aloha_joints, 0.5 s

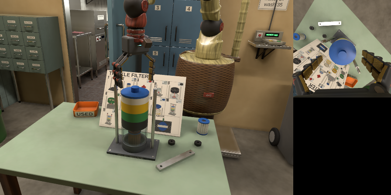R joints 36 31 22 72 0 56 107, 588 -403 305, 0 1 -100, 60 -80 -1, 132. Torso joints 302. Camera 1337 -332 572, -92 -3 -40, -5 100 4
[0.627, 0.546, 0.377, 1.248, 0.006, 0.974, 1.865, 1.00, 0.302]

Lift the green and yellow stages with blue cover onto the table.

[0.625, 0.619, 0.432, 1.244, -0.006, 0.842, 1.874, 1.00, 0.302]
